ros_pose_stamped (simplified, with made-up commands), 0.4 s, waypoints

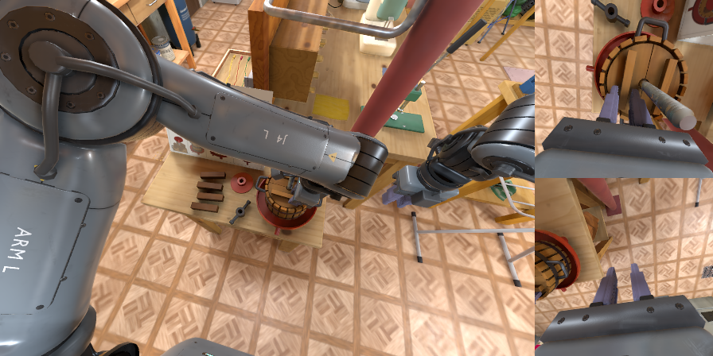R 458 -268 204, 0 0 -100, -1 -100 0, 26. L 425 -20 155, 2 20 -98, 100 -7 1, 22. Base. Camera 222 15 644, 45 11 -89, 24 -97 0
right_pose: {position: {x: 0.4580, y: -0.2683, z: 0.2042}, orientation: {x: -1.000, y: 0.003, z: 0.001, w: 0.001}}
right_gripper: {position: 0.0262}
left_pose: {position: {x: 0.4254, y: -0.0203, z: 0.1549}, orientation: {x: -0.726, y: -0.680, z: -0.075, w: 0.065}}
left_gripper: {position: 0.0222}
base: {forward: 0.0000, left: 0.0000, turn_left: 0.000}

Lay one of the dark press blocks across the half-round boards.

left_pose: {position: {x: 0.4094, y: 0.0111, z: 0.1865}, orientation: {x: -0.724, y: -0.683, z: -0.074, w: 0.064}}
base: {forward: 0.0000, left: 0.0001, turn_left: 0.000}
